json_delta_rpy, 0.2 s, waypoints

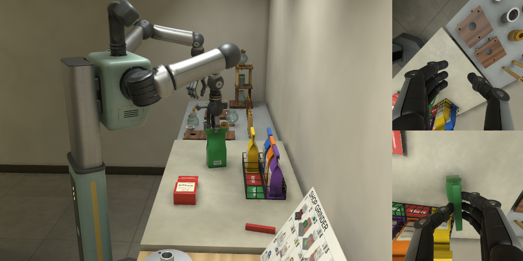R 512 45 192, 4 8 -100, 24 97 9, 8, tips 0 -14 144, 23 13 146, 0 12 146, -23 12 146. L 600 400 275, 0 0 -100, 96 27 0, 38, tips 0 29 145, 23 -27 146, 0 -27 147, -23 -27 147. Base. Camera -386 -1587 821, 42 85 -32, 90 -44 -1

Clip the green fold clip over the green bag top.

{"right": {"position": {"x": -0.7, "y": -0.1, "z": -12.2}, "rotation": {"roll": -0.1, "pitch": 0.1, "yaw": 0.0}, "grip": 0.00, "thumb": {"thumb_x": 0.0, "thumb_y": 28.1, "thumb_z": -16.0}, "index": {"index_x": 0.0, "index_y": -18.5, "index_z": -8.5}, "middle": {"middle_x": 0.0, "middle_y": -18.8, "middle_z": -8.8}, "ring": {"ring_x": 0.0, "ring_y": -18.9, "ring_z": -8.1}}, "left": {"position": {"x": 0.0, "y": 0.1, "z": -0.2}, "grip": 0.31, "thumb": {"thumb_x": 0.0, "thumb_y": -0.1, "thumb_z": 0.1}, "index": {"index_x": 0.0, "index_y": -0.1, "index_z": 0.0}, "middle": {"middle_x": 0.0, "middle_y": 0.3, "middle_z": -0.3}, "ring": {"ring_x": 0.0, "ring_y": -0.1, "ring_z": 0.0}}, "base": {"forward": -0.1, "left": 0.0, "turn_left": 0.0}}
